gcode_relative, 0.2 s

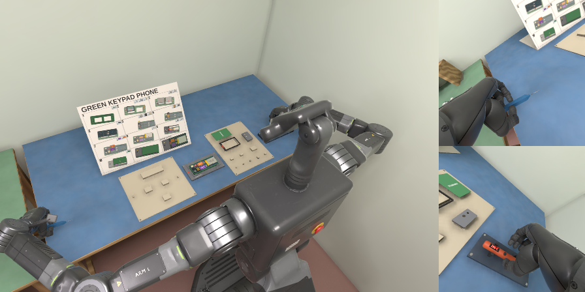R 446 -426 63, 1 -1 -100, 100 -3 1, 32, tips 15 24 124, 21 70 125, 4 71 125, -13 71 122, -28 73 109. L 429 614 56, -3 -17 -98, -99 16 0, 2, tips 18 -35 106, 18 -58 108, 6 -45 63, -10 -43 56, -22 -42 51. Base. Camera -214 440 1015, 53 -42 -74, -54 -84 9

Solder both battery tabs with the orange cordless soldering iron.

T1 G91 G1 X-0.2 Y-0.5 Z-8.3
T2 G91 G1 X0.0 Y0.0 Z0.0 A0.0 B0.0 C0.0 S0.0
